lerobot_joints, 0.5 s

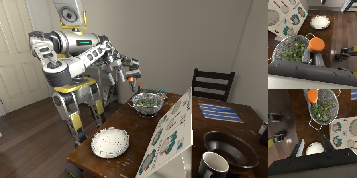R joints 67 21 -72 123 58 -100 -12, 365 -3 254, 30 17 -94, 92 21 33, 58. L joints 8 53 -26 124 71 -53 -46, 387 134 183, 34 -67 -66, -94 -22 -26, 15. Torso joints 464. Base. Camera 796 -573 484, -46 81 -37, 87 49 1
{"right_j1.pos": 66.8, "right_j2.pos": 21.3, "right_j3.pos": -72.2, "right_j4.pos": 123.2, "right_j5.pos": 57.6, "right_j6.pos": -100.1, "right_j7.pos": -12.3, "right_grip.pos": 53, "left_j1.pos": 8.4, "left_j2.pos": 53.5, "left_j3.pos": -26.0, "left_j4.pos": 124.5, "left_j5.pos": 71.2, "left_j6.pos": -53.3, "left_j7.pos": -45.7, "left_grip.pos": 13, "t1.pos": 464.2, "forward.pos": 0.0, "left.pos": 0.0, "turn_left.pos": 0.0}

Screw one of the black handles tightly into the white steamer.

{"right_j1.pos": 66.7, "right_j2.pos": 21.3, "right_j3.pos": -72.1, "right_j4.pos": 123.2, "right_j5.pos": 57.6, "right_j6.pos": -100.1, "right_j7.pos": -12.4, "right_grip.pos": 53, "left_j1.pos": 16.6, "left_j2.pos": 31.2, "left_j3.pos": -41.2, "left_j4.pos": 123.0, "left_j5.pos": 41.9, "left_j6.pos": -61.8, "left_j7.pos": -31.9, "left_grip.pos": 0, "t1.pos": 464.1, "forward.pos": -0.1, "left.pos": 0.0, "turn_left.pos": 0.0}
